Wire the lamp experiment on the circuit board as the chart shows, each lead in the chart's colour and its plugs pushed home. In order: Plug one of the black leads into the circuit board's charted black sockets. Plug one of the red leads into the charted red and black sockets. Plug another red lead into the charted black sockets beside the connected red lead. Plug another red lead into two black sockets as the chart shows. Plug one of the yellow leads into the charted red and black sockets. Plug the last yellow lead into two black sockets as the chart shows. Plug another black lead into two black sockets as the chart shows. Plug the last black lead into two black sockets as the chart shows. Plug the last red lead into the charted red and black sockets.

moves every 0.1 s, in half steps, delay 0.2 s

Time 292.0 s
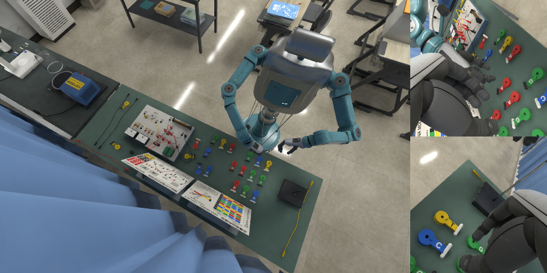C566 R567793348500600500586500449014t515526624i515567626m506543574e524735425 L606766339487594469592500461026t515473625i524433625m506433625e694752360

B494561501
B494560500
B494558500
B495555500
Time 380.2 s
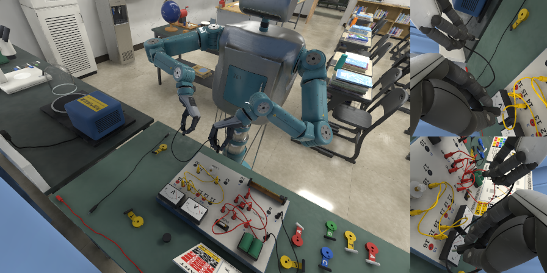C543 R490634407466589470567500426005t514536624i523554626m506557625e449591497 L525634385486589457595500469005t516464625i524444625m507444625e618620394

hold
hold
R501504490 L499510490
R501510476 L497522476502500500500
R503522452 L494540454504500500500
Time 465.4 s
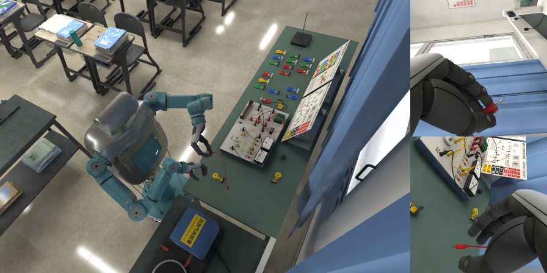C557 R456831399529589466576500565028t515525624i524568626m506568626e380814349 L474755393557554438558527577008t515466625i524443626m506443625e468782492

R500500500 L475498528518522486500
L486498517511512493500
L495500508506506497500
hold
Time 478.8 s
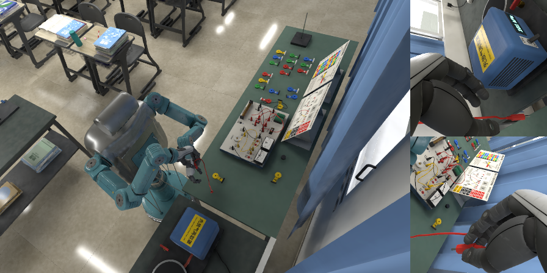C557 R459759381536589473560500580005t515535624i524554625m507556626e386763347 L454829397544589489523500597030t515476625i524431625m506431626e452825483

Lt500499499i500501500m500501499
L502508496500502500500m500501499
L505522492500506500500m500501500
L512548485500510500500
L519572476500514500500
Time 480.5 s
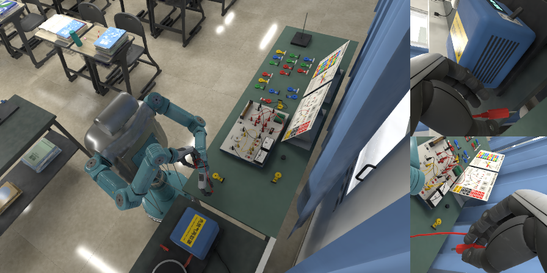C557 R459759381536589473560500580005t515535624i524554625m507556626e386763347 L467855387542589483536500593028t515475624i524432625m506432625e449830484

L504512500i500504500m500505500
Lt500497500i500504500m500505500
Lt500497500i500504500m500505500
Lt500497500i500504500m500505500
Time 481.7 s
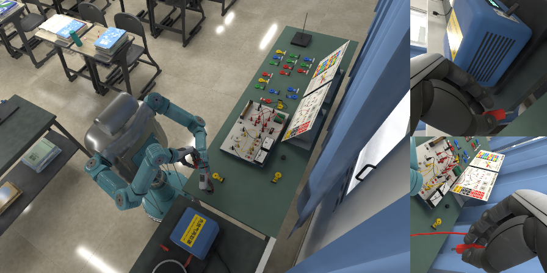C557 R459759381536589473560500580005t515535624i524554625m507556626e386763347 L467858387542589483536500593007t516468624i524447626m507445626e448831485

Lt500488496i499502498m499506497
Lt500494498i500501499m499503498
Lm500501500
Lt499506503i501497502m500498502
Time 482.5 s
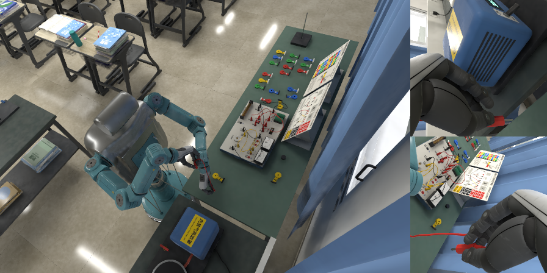C557 R459759381536589473560500580005t515535624i524554625m507556626e386763347 L467858387542589483536500593000t515463624i524447626m506449625e448831485

Lt500498500m500501500
Lt500495498i499503499m500503499
Lt501491497i498505498m500505498
Lt501489496i498506498m499505497
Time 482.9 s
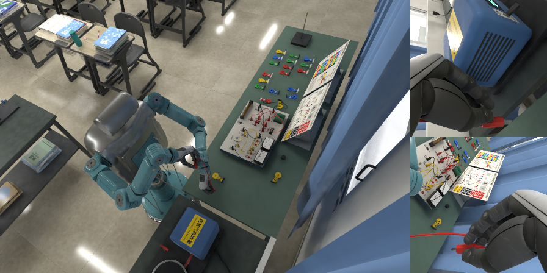C557 R459759381536589473560500580005t515535624i524554625m507556626e386763347 L467858387542589483536500593000t515460625i524449626m506449626e448831485

hold
Lt501491497i499504498
Lt501498498i500499499m500498499
Lt500509501i502488501m501488501
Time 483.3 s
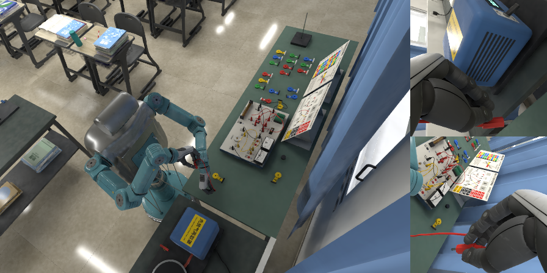C557 R459759381536589473560500580005t515535624i524554625m507556626e386763347 L467858387542589483536500593000t515458624i523450625m506451625e448831485

Lt500517501i501483501m501481501
Lt500517501i500487500m500483501
Li499489500
Lm500496500
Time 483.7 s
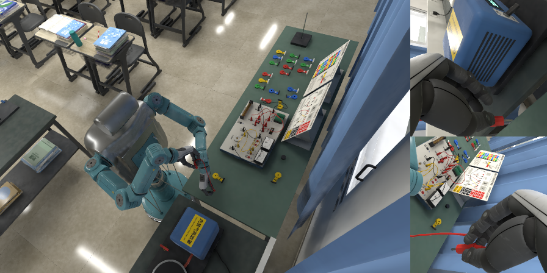C557 R459759381536589473560500580005t515535624i524554625m507556626e386763347 L467858387542589483536500593015t515468624i525438626m507437625e448831485

hold
Li500499500
hold
hold
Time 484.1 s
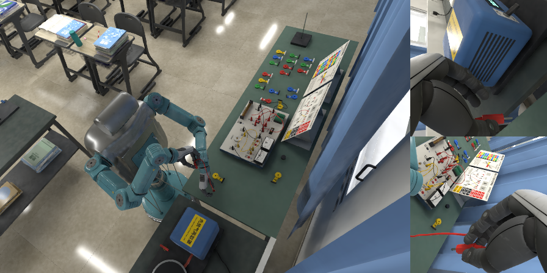C557 R459759381536589473560500580005t515535624i524554625m507556626e386763347 L467858387542589483536500593030t515475624i524431626m506431625e448831485

hold
L500498502
L498494502
L498490500
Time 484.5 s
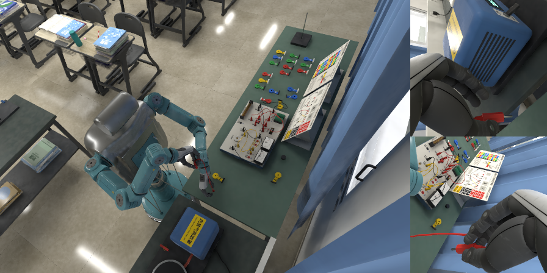C557 R459759381536589473560500580005t515535624i524554625m507556626e386763347 L467858387542589483536500593030t515476624i524431626m506431625e448831485

L498486500
L498486500
hold
L500498500
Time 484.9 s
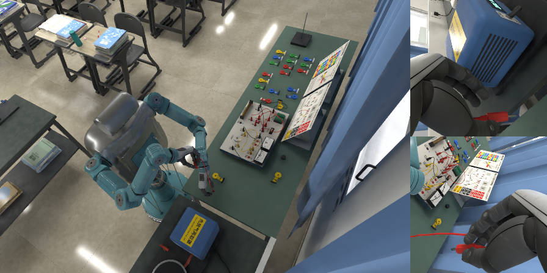C557 R459759381536589473560500580005t515535624i524554625m507556626e386763347 L467855387542589483536500593030t515476624i524431626m506431625e449830485

hold
hold
hold
hold
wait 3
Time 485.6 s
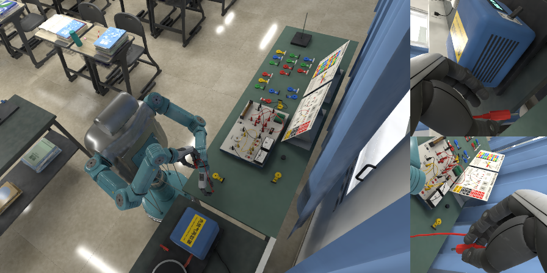C557 R459759381536589473560500580005t515535624i524554625m507556626e386763347 L467854387542589483536500593030t515476624i524431626m506431625e449830485

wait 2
L504510500t500495500i500505500m500505500
L506518503
L506520503i500506500m500505500
L506514501t500496500i500506500m500505500
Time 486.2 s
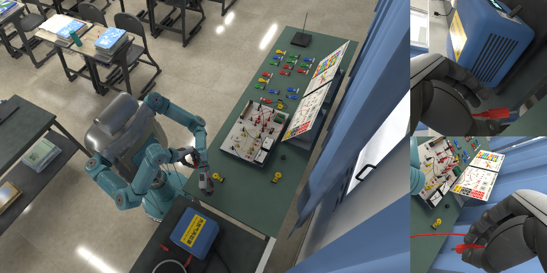C557 R459759381536589473560500580005t515535624i524554625m507556626e386763347 L467856387542589483536500593026t515474624i524433626m506433625e449830485

L504508500t500497500i500506500m500505500
Lt500497500i500506500m500505500
Lt500496500i500506500m500505500
Li500506500m500505500
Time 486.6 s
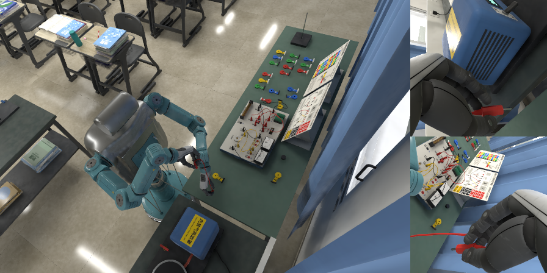C557 R459759381536589473560500580005t515535624i524554625m507556626e386763347 L468858388542589483536500593014t515469624i524440626m506439626e448831486

Lt500496500i500506500m500506500
Lt499500500i500503500m500501500
Lt500495499i499502499m500502499
Lt501491497i499503498m500503497
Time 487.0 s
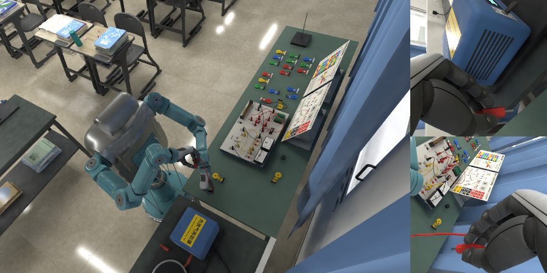C557 R459759381536589473560500580005t515535624i524554625m507556626e386763347 L468858388542589483536500593007t516467625i524446626m507444626e448831486

Lt501489496i499504498m499504497
hold
Lt501490497i499506498m499506498
Lt500494499i499504499m500505499
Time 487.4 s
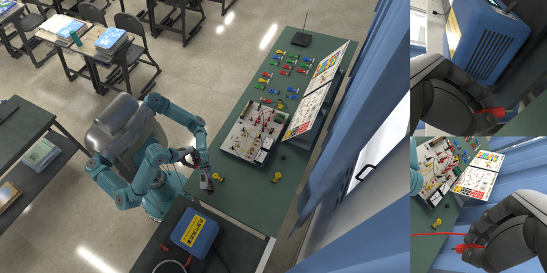C557 R459759381536589473560500580005t515535624i524554625m507556626e386763347 L468858388542589483536500593005t515465624i524446625m506443625e448831486

hold
hold
Lt500493498
hold
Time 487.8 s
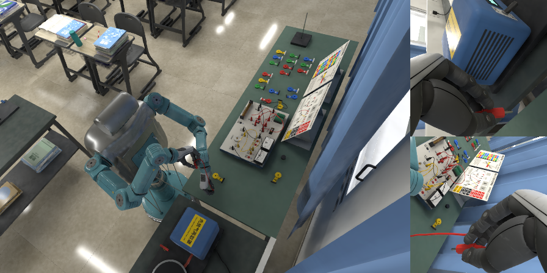C557 R459759381536589473560500580005t515535624i524554625m507556626e386763347 L468858388542589483536500593005t515466624i524448625m506444626e448831486

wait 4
R498514498 L499490508
R496532496500502500500 L500478520500498500500
R491560491500504500500 L500458536500494500500
R487586489500506500500e478560464 L499440550500492500500
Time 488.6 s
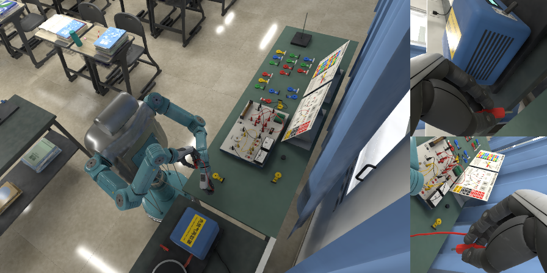C557 R459760381536589473560500580005t515535624i524554625m507556626e385764346 L468858388542589483536500593004t515465624i524448626m506444626e449831486

R483604486500506500500e470570461 L500432556500492500500
R484614484500506500500e464576462 L500434556500492500500t501491497m500505497
R484618484502506500500 L500450542502494500500t501490497m500506497
R482620484502508502500 L499470526502496500500i499504498
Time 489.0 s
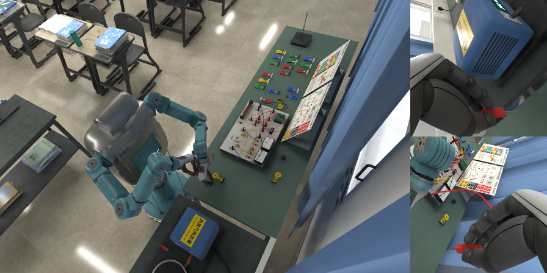C557 R456777378536589471563500578005t515535624i524554625m507556626e381776339 L468846398543589485532501595004t515465624i524448626m506444626e452828494

R482618484500508502500 L501486512t500491498i499503499m500505498
R482618484500506500500 Lt500493498i499504498
R482618484500506500500 Li499504499
R484616484500508500500 Lt500492498
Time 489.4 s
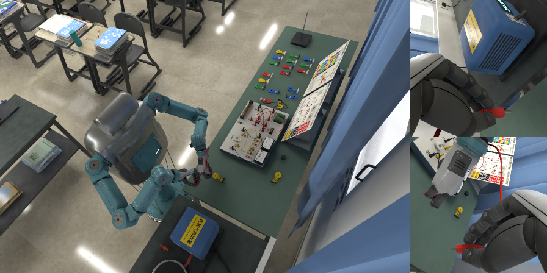C557 R452803375534589469567500574005t516535624i524554625m507556626e372793333 L468839405544589487528500596004t516465624i524448625m507444626e454826498

R485610486500508500500
R485596488500506500500
R489570491
R493542493500502500500
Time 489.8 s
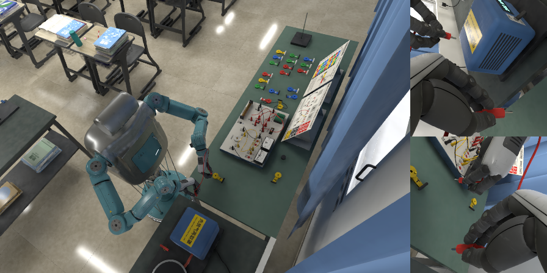C557 R449828371532589468571500570005t516535624i524554625m507556626e362807331 L468839405544589487528500596004t516465625i524448626m507444626e454826497

R496520498
hold
hold
hold
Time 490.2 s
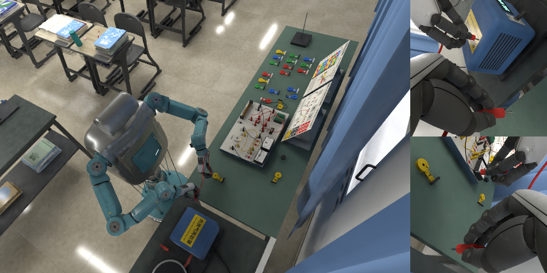C557 R447839370531589467572500569005t516535624i524554625m507556626e357812331 L468839405544589487528500596004t516465625i524448626m507444626e454826497

B500502500
B500508500
B500517500
B499526501
B499534501
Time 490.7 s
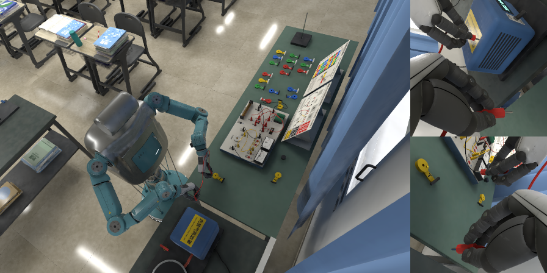C557 R447839371532589467572500569005t516535624i524554625m507556626e358812332 L469839406544589487528500596004t516465625i524448626m507444626e454826499

R502500502 B499541501
B499548501
B499554501
B499559502
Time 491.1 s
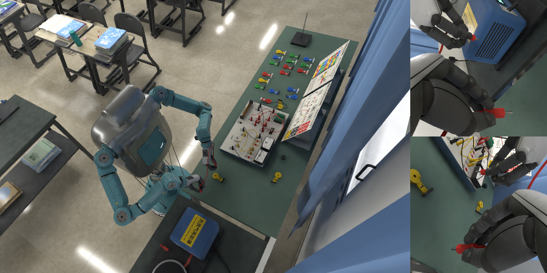C557 R455839384532589467572500569005t516535624i524554625m507556626e365812345 L476839419544589487528500596004t516465625i524448626m507444626e462826511

B499562502
B499565502
B499567501
B499567501
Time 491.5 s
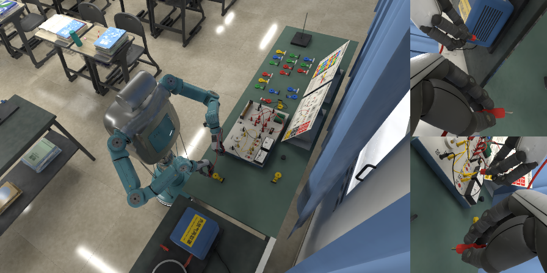C557 R469839407532589468572500570005t516535624i524554625m507556626e379812368 L490839442544589487528500596004t516465625i524448626m507444626e474826535

B499566502
B499565502
B499562502
B499558501
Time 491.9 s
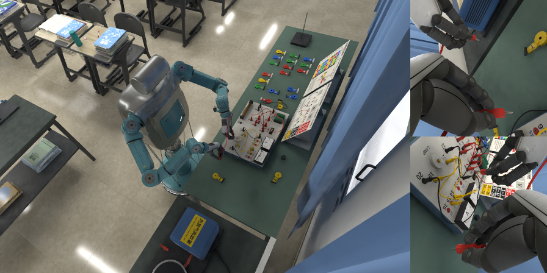C557 R484839434532589468571500570005t516535624i524554625m507556626e395812394 L505839469544589488527500596004t516465625i524448626m507444626e489826561

B499553501
B499547501
B499540501
B499532501
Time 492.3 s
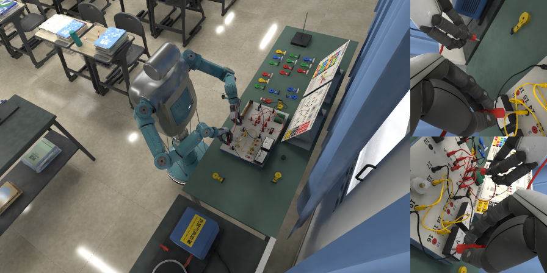C557 R498839457532589468571500570005t516535624i524554625m507556626e408812417 L518839493544589488527500596004t516465625i524448626m507444626e502826585

B500525501
B500516501
B500507500
hold
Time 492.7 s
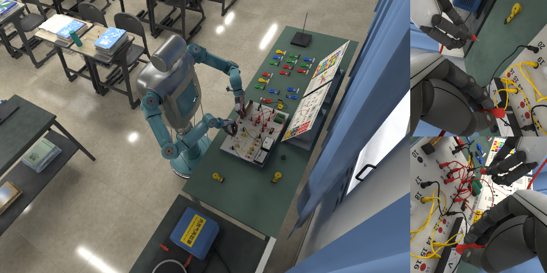C557 R506839471532589468571500571005t516535624i524554625m507556626e416812431 L526839507544589488527500596004t516465625i524448626m507444626e510826599

hold
hold
hold
hold
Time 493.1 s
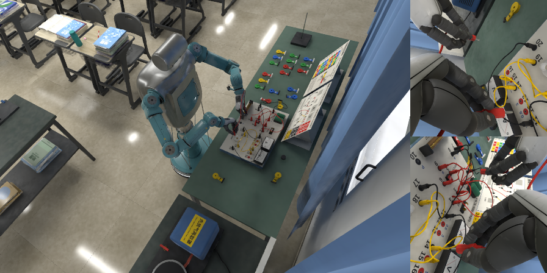C557 R506839472532589468571500571005t516535624i524554625m507556626e417812432 L527839508544589488527500596004t516465625i524448626m507444626e510826600

hold
R511508491 L505508492498500498500
R526516479 L514522481496500496500
R548532461 L528542465493500493500
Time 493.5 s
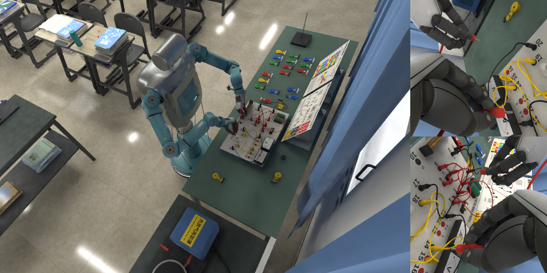C557 R506839472532589468571500571005t516535624i524554625m507556626e417812432 L527839508544589488527500596004t516465625i524448626m507444626e510826600

R566544444 L537558450489500491500
R575548437 L545570438485500486500
R573546439 L549576433486500484500t500490497i499505498m499506498
R555536453 L547578436485500486500t501489496
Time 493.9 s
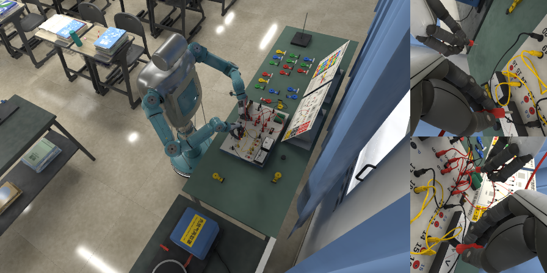C557 R516845464532589468571500571005t516535624i524554625m507556626e421813434 L532847501548586484526504596004t515465625i524448626m507444626e508829597

R535524471 L540574446487500487500t501488496m499507497
R517510488 L526570464491500491500
L516564480495500493500
L507558491
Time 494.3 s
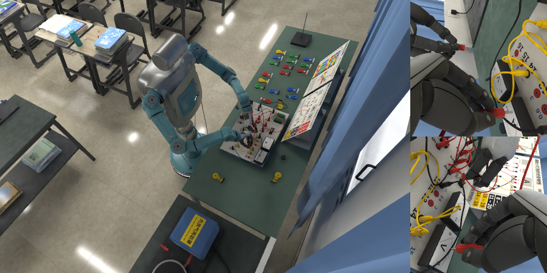C557 R528853454532589468571500571005t516535624i524554625m507556626e428814439 L543863487556579476527510596003t516465624i524449625m506444626e503833589

L500550496
L500534500498500500500t500491497m500506497
L500520502t500492498i499503499m500505498
L500510502
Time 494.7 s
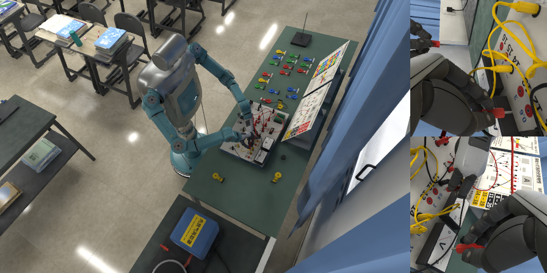C557 R529853454532589468571500571005t516535624i524554625m507556626e428814439 L545875484558577474527512595003t516465624i524449625m506444626e500835586

L500504500
hold
hold
L502504500498500502500
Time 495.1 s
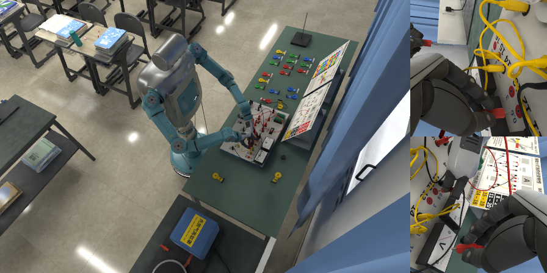C557 R529853454532589468571500571005t516535624i524554625m507556626e428814439 L545878484558577473527512595003t516465625i524449625m506444626e500836586

L502508500497500506500
L502510500
L500510500
L498510500
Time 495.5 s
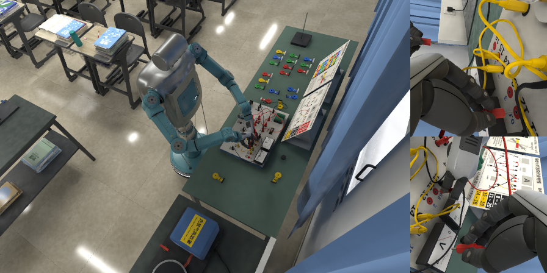C557 R529853454532589468571500571005t516535624i524554625m507556626e428814439 L545879484556578472527514595003t516465625i524449625m506444626e500836586

L498508500
L500506500
L500506500
hold
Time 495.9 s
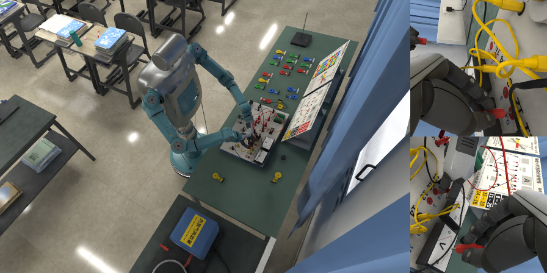C557 R529853454532589468571500571005t516535624i524554625m507556626e428814439 L545881484556578472527514595003t516465625i524449625m506444626e500836585

Lt501490497i499504499m500506497
Lt501489497m500507497
Lt501488496i499505498
Lt501485495i498506497m499509496
L502508502t502479492i497509496m499512494
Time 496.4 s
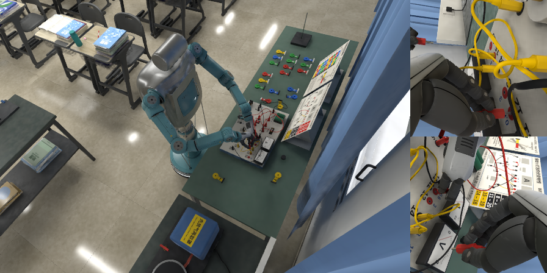C557 R529853454532589468571500571005t516535624i524554625m507556626e428814439 L545881484556578472527514595003t515465625i524450625m507444626e499836585

L502514504t502477491i497510496m499513494
L502516504
L502518504
L502516504t502477491
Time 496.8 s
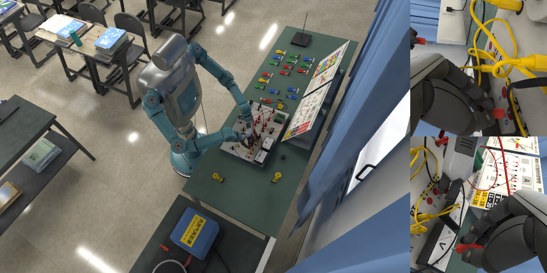C557 R529853454532589468571500571005t516535624i524554625m507556626e428814439 L545882484557577472527515595001t515464624i523451625m507444626e499836585

L502518504
L504522504
L503526506
L503530508
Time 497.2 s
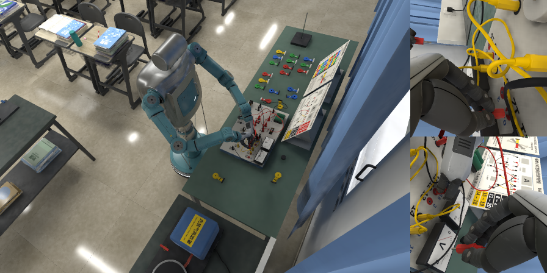C557 R528853454532589468571500571005t516535624i524554625m507556626e428814439 L545882484557577471527515595001t515464624i524452625m508444626e499836585

L503532508
L503536508
L503538508
hold
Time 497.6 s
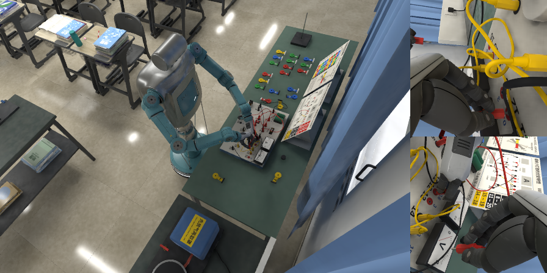C557 R528853454532589468571500571005t516535624i524554625m507556626e428814439 L545883484557577471527516595001t514464624i523452624m508444626e499836585

hold
L501534510
L501530512
L501532512
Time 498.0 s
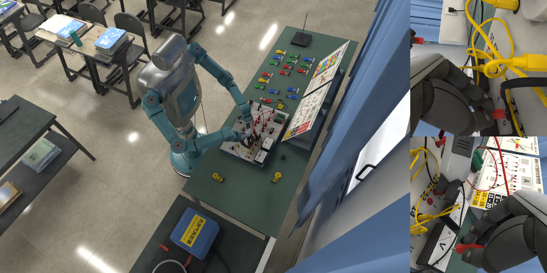C557 R528853454532589468571500571005t516535624i524554625m507556626e428814439 L545883484557576470527516595001t514464624i523453624m508444626e499836585

L499534510
L499536510
L501536510
hold
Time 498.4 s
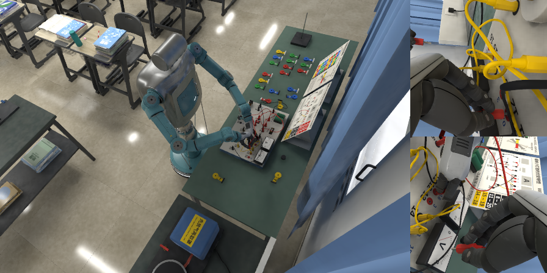C557 R528853454532589468571500571005t516535624i524554625m507556626e428814439 L545883484557576470527516595001t514464624i523453624m508444626e499837585

hold
L501532512
L501530512
L501530510
L501532510
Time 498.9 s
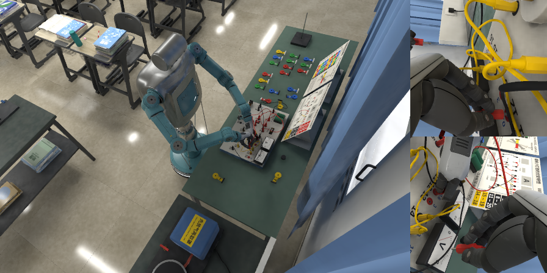C557 R528853454532589468571500571005t516535624i524554625m507556626e428814439 L544883484557576470527516595001t514464624i523453624m508444626e499837586

L501534510
L501536510
hold
hold
L501520506504500502500
